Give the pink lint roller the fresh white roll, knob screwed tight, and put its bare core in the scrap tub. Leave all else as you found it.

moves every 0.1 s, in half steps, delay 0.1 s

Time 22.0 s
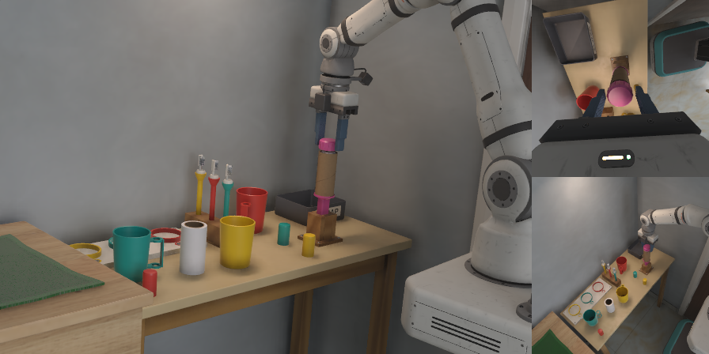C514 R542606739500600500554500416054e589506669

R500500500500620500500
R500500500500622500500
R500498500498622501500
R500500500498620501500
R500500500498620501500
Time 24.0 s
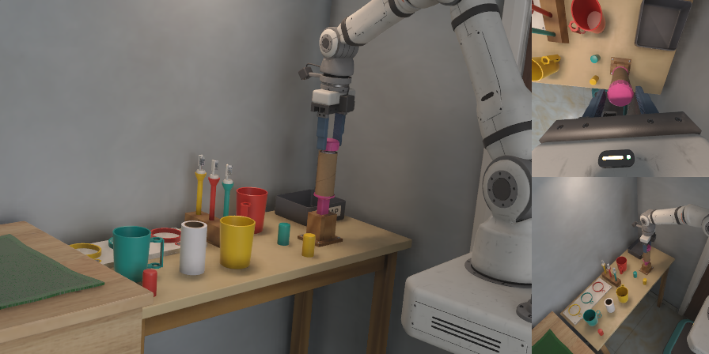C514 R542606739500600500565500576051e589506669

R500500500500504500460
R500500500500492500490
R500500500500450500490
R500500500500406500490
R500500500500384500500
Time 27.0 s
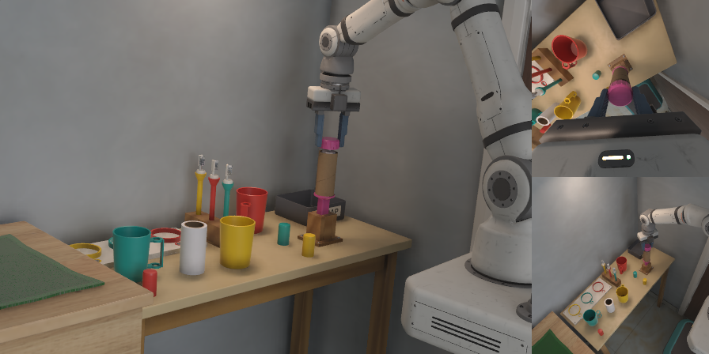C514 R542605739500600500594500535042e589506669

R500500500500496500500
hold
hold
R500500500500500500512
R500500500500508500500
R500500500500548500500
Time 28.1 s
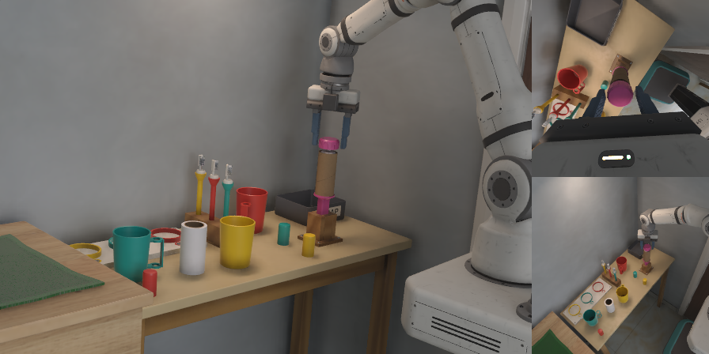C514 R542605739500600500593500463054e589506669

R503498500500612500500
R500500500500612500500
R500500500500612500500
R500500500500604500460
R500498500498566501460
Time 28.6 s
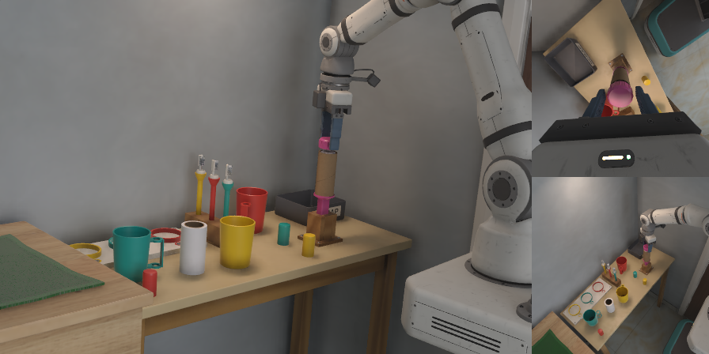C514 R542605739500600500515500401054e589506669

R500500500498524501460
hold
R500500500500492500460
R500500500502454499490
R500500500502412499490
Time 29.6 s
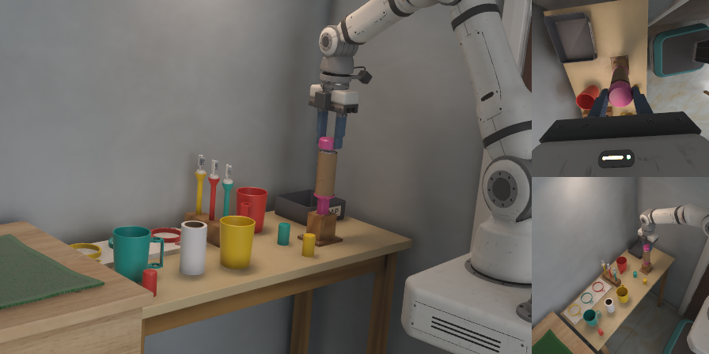C514 R542605739500600500579500439042e589506669

R500496500501388502500
R500496500501388502500
R502494499502394499500
R502486499502434499500
R500478500500476500500
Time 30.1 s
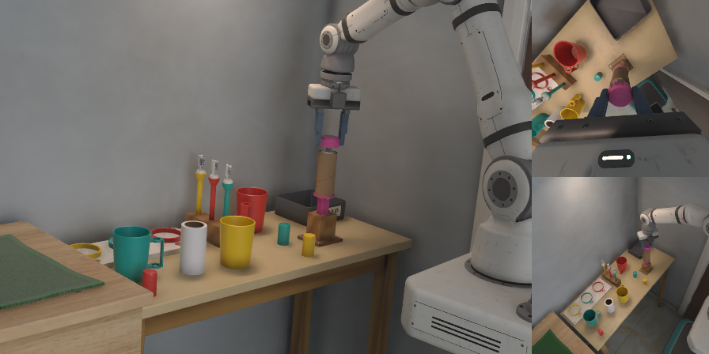C514 R542604739500600500594500533042e590506668

R500472500
R500474500
R500484500
hold
R500500500
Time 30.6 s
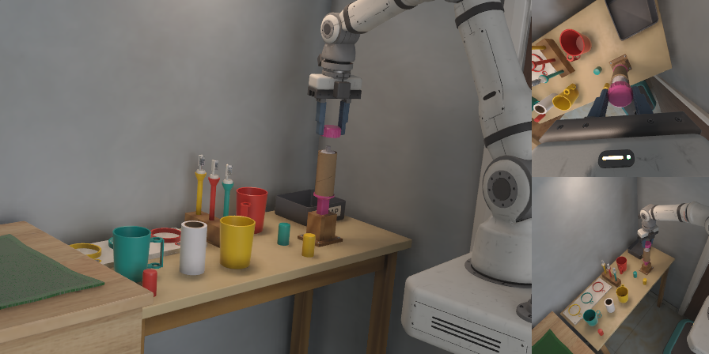C514 R542598739500600500593500537042e591505667

hold
hold
R515502506500502500500
R530506514500506500500
R552516525500510500500
R568528532500512500500
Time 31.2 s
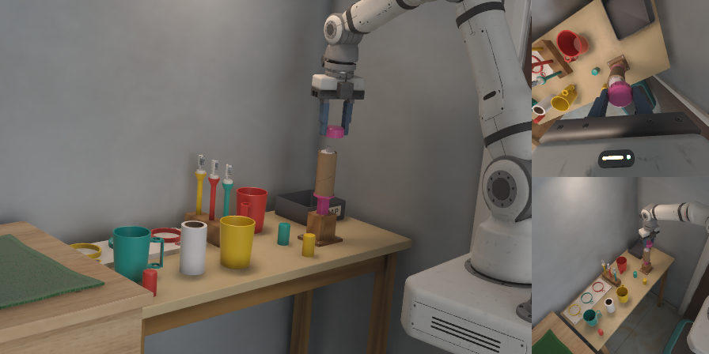C514 R545599740500600500594500535042e592505667

R575546534500516500500
R575562534500518500500
R565580529502516499500
R550592523502516499500
R537598516500516500500
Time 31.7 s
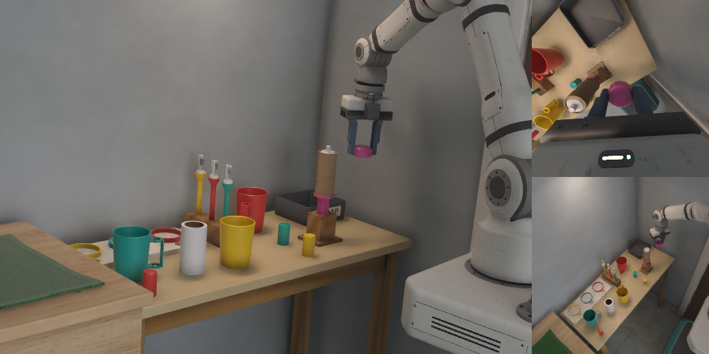C514 R565616749500600500598500520042e596509677

R524602511500514500500
R516606507502512499500
R507606505502512499500
R501602502500512500500
R500594500500510500500
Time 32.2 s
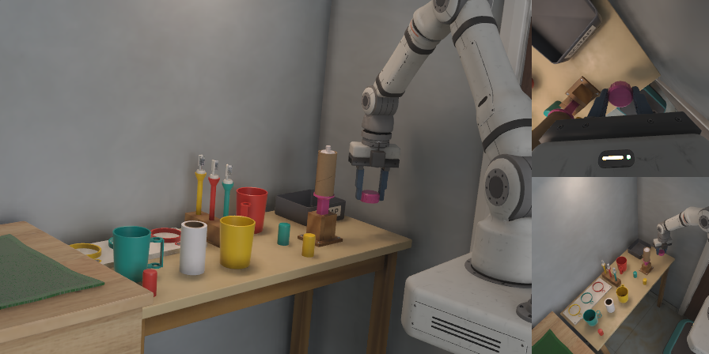C514 R570641751500600500600500508042e594517689

R500574500501508502500
R500552500
R502532499500502500500
R500522500
R500512500
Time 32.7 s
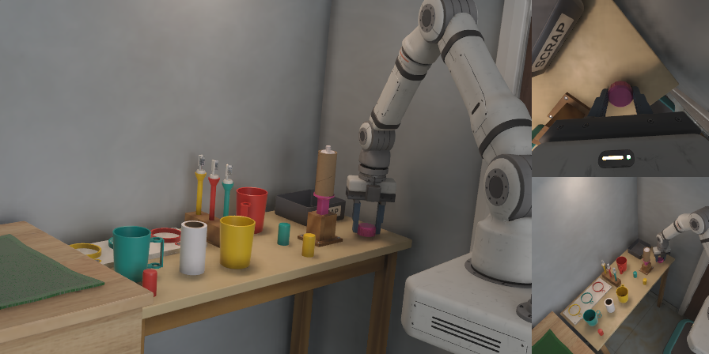C514 R570659751500600500600500502042e591527697

hold
hold
R500502500500500500517
hold
hold
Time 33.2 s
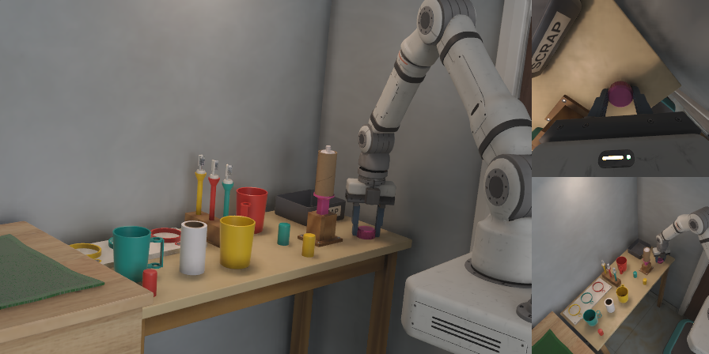C514 R570661751500600500600500502042e590528698

hold
hold
hold
hold
hold
R500484500
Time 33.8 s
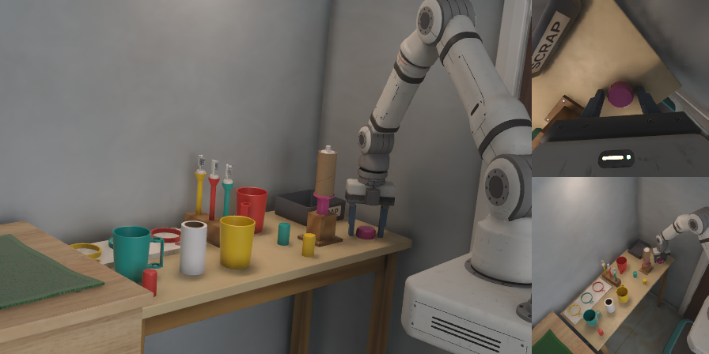C514 R570661751500600500600500502059e590528698

R500468500
R500444497
R500426497500502500500
R499408498
R496398498
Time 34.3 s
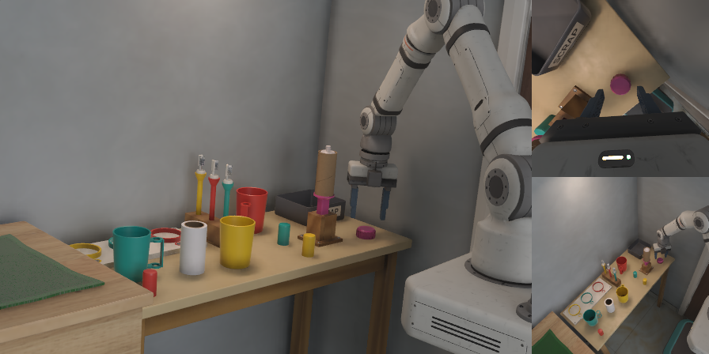C514 R570647751500600500600500501059e592522693

R493396498
R491396495500502500500
R486398493
R481398490
R471402487
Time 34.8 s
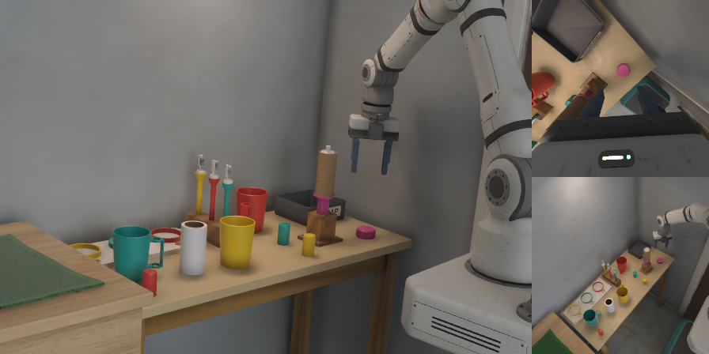C514 R567619750500600500600500500059e597510679

R462408482500502500500
R444428473
R429450467
R418480463
R421502464498502501500
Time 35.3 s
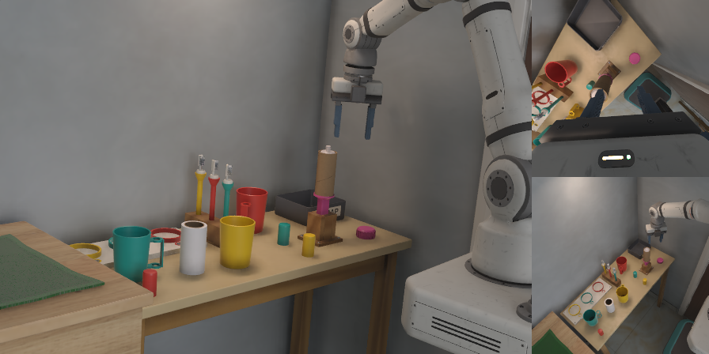C514 R553600744500600501600500499059e595504669

R444530473
R469552487
R489566496
R496564498
R500550500
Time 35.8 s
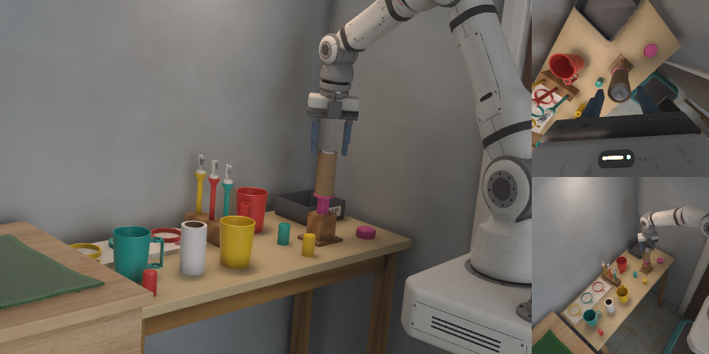C514 R542611739500600500600500499059e588507670

R500534500
R502516499
hold
hold
R500500500500500500480
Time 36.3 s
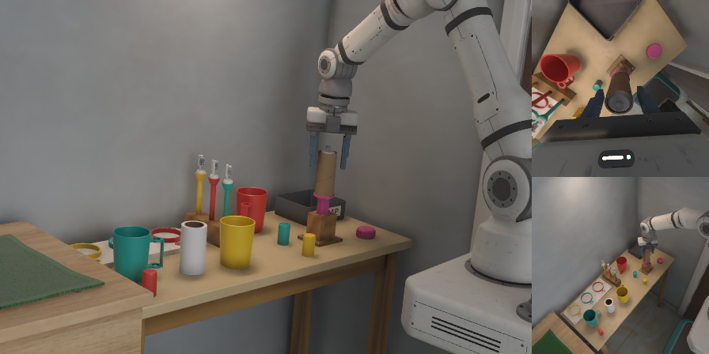C514 R542618739500600500600500499059e587509673

hold
hold
hold
hold
hold
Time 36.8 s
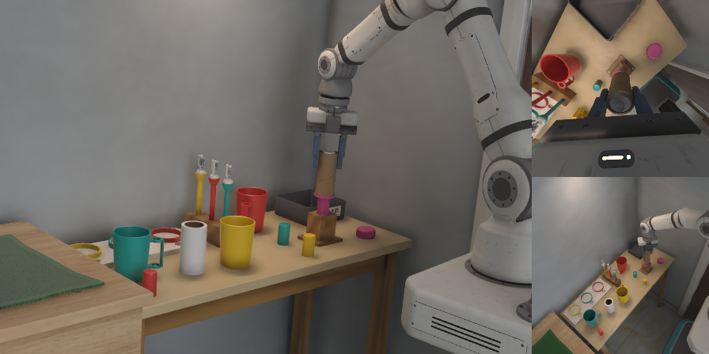C514 R542618739500600500600500499042e586509673

hold
R500498500500500500496
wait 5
R500488500
R500472500
R502450499
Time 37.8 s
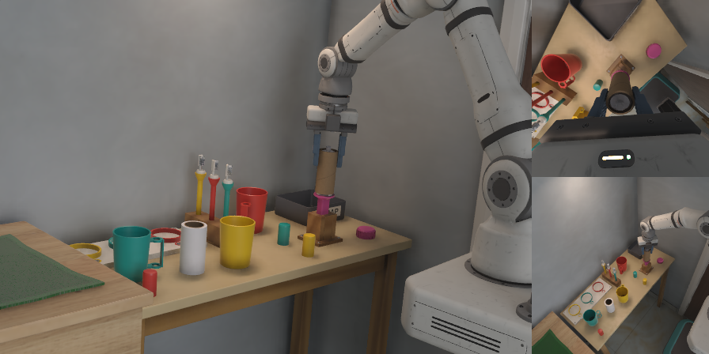C514 R542615739500600500600500499042e587508672

R502434499
R500424500
R500420500
R500422500
R502430499
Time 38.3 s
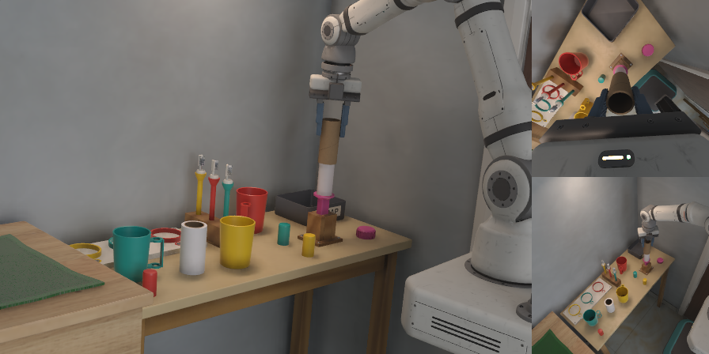C514 R542595739500600500600500499042e591504666

R500446500
R500464500
R500482500
hold
hold
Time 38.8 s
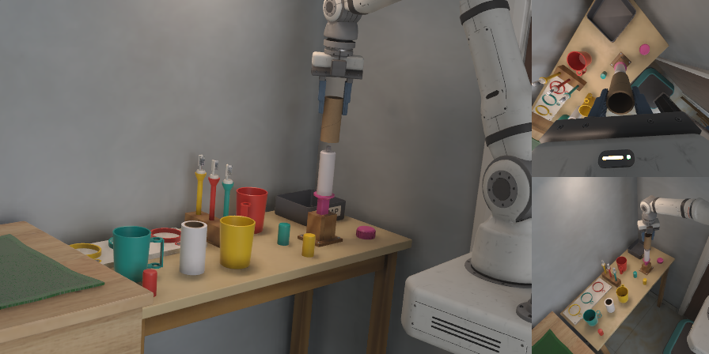C514 R542586739500600500600500499042e593503664

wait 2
R501486504
R499476511500502500500
R497486528
R495508548
R493536568
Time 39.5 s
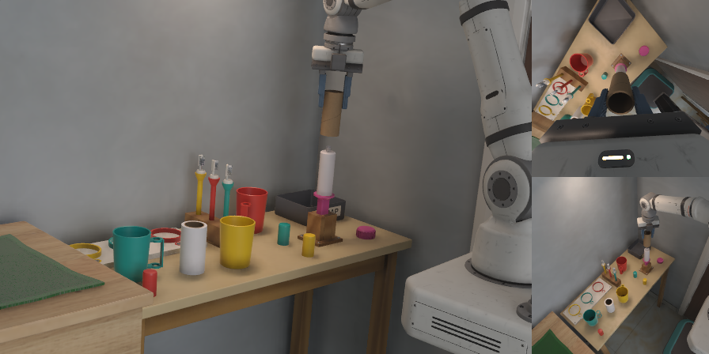C514 R542584743500600500600500498042e591505668

R494558578500502500500
R494570578
R494574578
R492574576502502499500
R492576576
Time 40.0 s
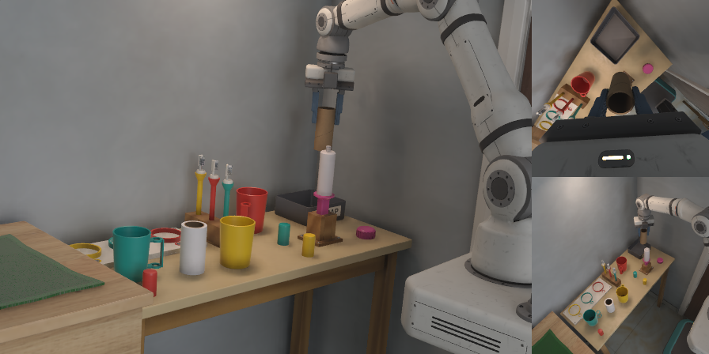C514 R540598761500600499600500497042e585516683

R493580573
R495582566
R496580555501502502500
R496574542
R497558525
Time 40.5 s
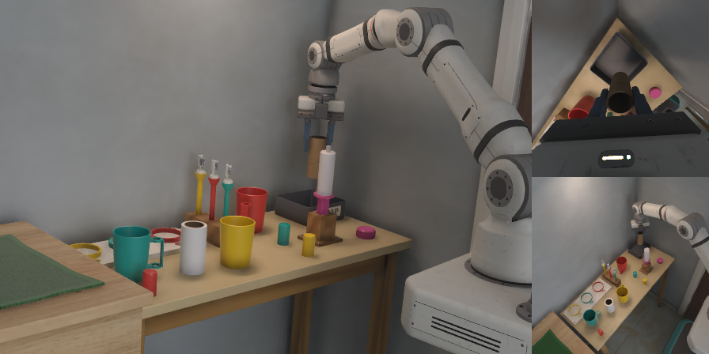C514 R539620780500600499600500495042e580536700

R499540508
R500520500
hold
hold
R500498500
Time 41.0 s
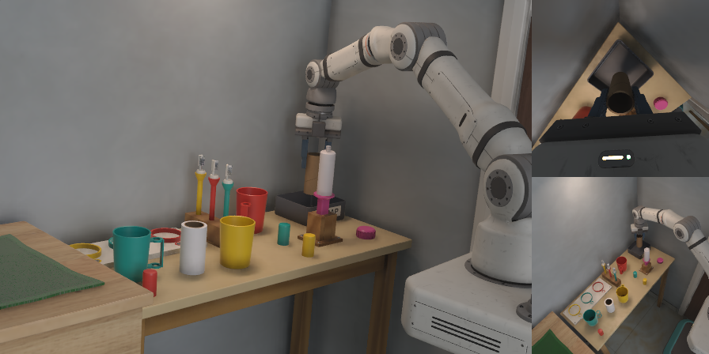C514 R538630783500600500600500495042e578542704

hold
hold
R500512500
R500526500
R500544500
R500554500
